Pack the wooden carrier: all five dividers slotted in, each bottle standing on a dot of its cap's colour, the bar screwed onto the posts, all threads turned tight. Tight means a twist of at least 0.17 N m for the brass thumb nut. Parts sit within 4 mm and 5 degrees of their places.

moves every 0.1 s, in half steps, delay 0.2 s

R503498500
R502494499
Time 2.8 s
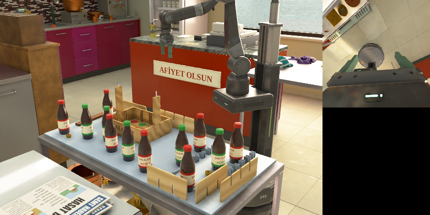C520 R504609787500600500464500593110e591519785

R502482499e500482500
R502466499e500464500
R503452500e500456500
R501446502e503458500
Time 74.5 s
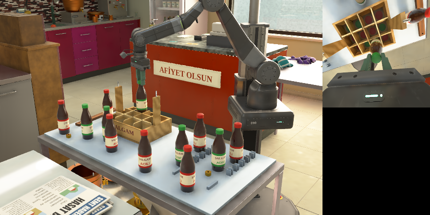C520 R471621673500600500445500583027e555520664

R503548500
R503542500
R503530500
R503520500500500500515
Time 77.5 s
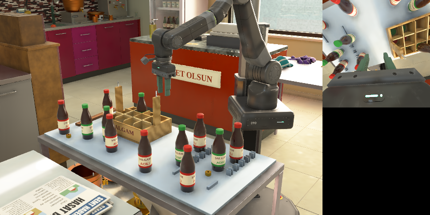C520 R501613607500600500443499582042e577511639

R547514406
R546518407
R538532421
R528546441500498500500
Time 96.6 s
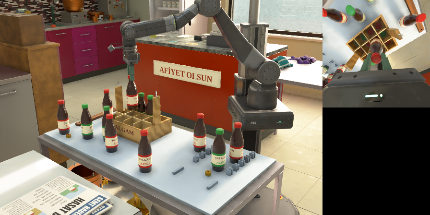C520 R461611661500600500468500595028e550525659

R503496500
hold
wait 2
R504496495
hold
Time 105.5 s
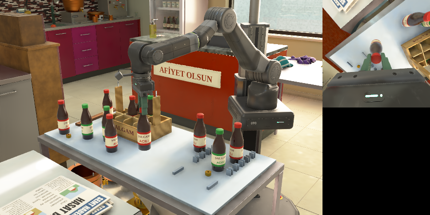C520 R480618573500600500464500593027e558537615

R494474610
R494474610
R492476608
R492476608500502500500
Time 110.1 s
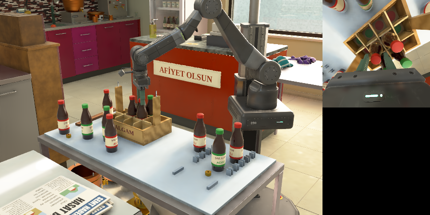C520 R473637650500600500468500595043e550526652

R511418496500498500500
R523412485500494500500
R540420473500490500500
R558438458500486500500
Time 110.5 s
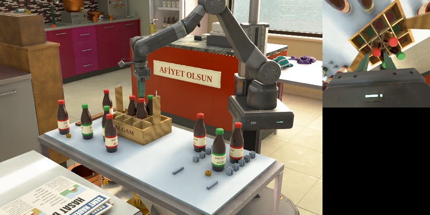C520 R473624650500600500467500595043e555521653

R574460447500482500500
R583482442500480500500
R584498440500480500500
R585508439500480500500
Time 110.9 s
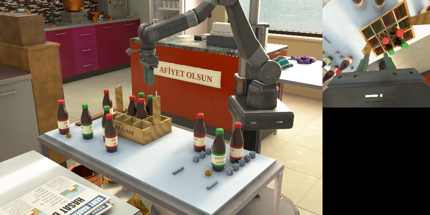C520 R485610641500600500458500591043e569512652

R587512440498480499500
R587514440498480499500
R586516441500480500500
R584518440500480500500
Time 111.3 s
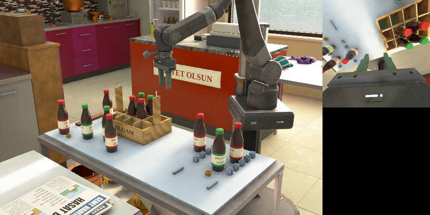C520 R504611628500600500444500583043e581506649

R584518440498480499500
R584518440498480499500
R582522443500480500500
R570536452500484500500
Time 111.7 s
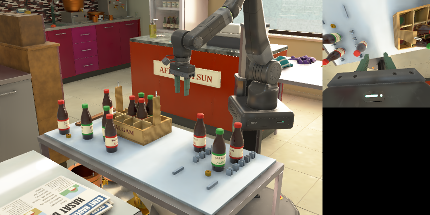C520 R522615615500600500432500573043e591504646

R553548465498488499500
R531548478498492499500
R514540491
R506520499
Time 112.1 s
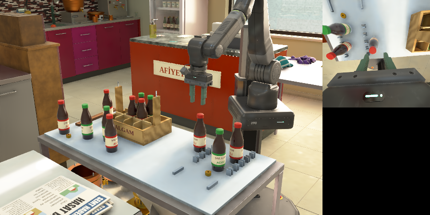C520 R537623604500600500424500564043e595503642

R504506501
hold
hold
hold
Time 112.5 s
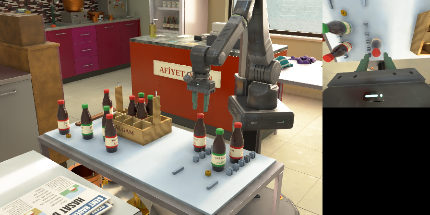C520 R539629603500600500423500563043e594505639

hold
R500498503
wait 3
R502510501500498500500
R502520501
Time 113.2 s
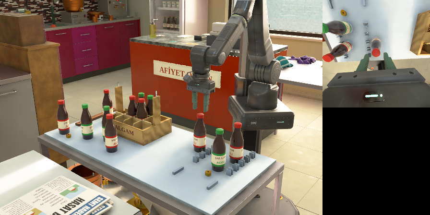C520 R538629603500600500423500563043e594505639

R502528501
R503532500502500501500
R503530500
R502522501500500500500
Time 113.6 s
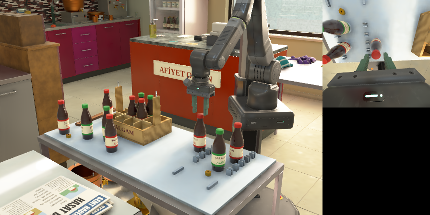C520 R538634603500600500422500563043e592506637

R502512501
hold
hold
R503498502
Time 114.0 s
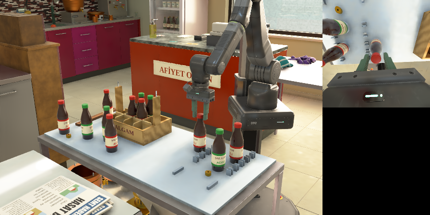C520 R538638603500600501422500563043e589508634

R503500502500500500460
R502500501500500500460
R502498501500500500460
hold
R502498501500500500460
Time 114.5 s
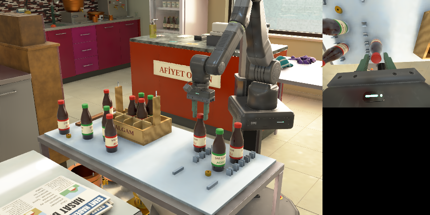C520 R538638603500600501422500563043e589508634

R502498501500500500490
R502496501500500500490
R502482501499500502490
R502462501
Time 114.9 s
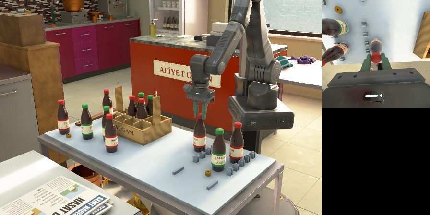C520 R538638603500600501422500563027e589508634

R501438508
R499422519
R493424540
R485438561500502500500
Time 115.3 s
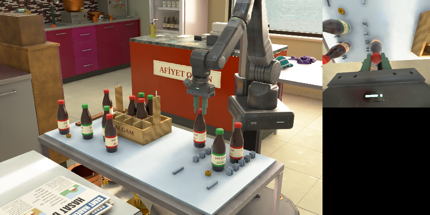C520 R538631603500600500422500563027e593505638

R477454578
R467464588
R459470589500502500500
R450470585
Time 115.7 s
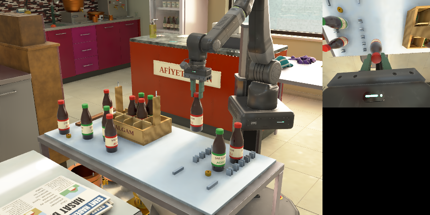C520 R535617615500600500423500563027e599501650

R442470579502502501500
R434470573502502501500
R427470565
R423472557500502500500
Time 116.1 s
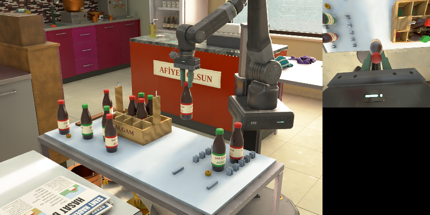C520 R524610634500600500423500564027e597500656

R422476549
R423486540502502501500
R437506528
R453524517
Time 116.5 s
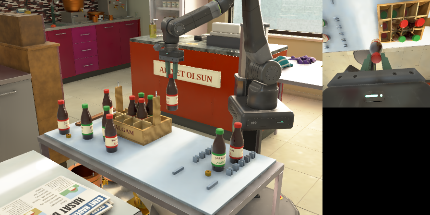C520 R507605647501600500424501565027e588503658

R473534510
R486532505
R499520502
hold
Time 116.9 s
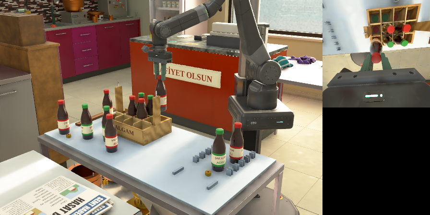C520 R495609652500600500425500566027e577507658

hold
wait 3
R502498497
hold
hold
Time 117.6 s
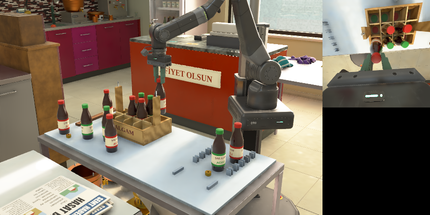C520 R495612652500600500425500566027e576508657

hold
R502508501
R502518501
R502524501
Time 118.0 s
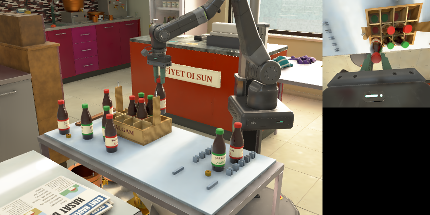C520 R495612652500600500425500566027e576508657

R503526500
R503534500
R503542500
R503548500
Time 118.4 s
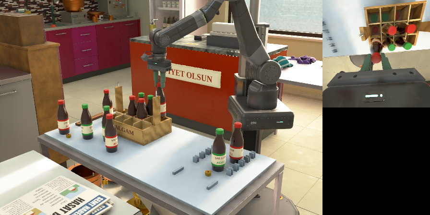C520 R495618652500600500425500566027e573509657

R503552500
R503548500
R502540501
R502530501
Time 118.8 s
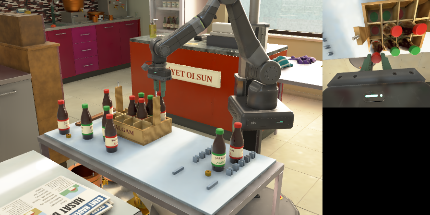C520 R495630652500600500425500566027e568512655

R501520498500500500516
R501510498
hold
hold
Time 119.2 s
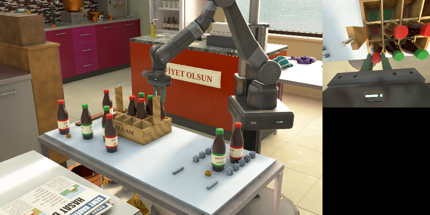C520 R495636652500600501425500566027e564515654

R503498500
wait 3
R502480501
R503460500
R505436496
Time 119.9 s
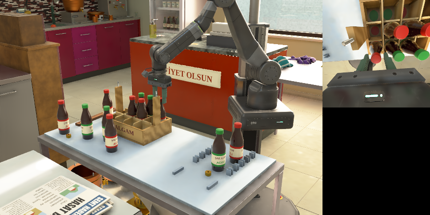C520 R495636652500600500425500566043e564515654

R512422491
R525428479500502500500
R540448463500504500500
R558472446500504500500
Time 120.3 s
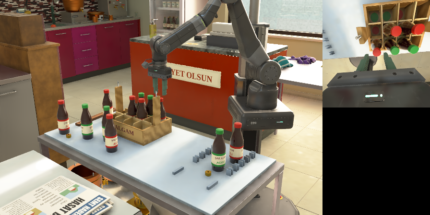C520 R496624651500600500425500566043e571510656

R572490434500506500500
R577498425500506500500
R579502424500506500500
R579502427498506499500
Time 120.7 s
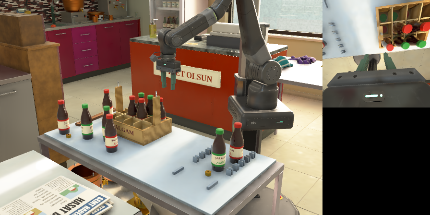C520 R507616640500600501427499568043e583505654

R579502427498506499500
R579502427498506499500
R579502427500506500500
R577500425500508500500
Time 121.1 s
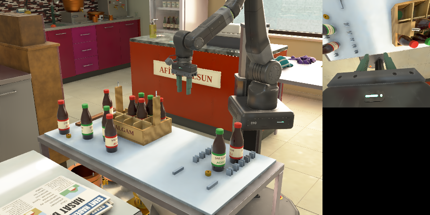C520 R524617623500600501430499572043e593502650

R577500425498508499500
R579502427498506499500
R579502427498506499500
R577502425498506499500
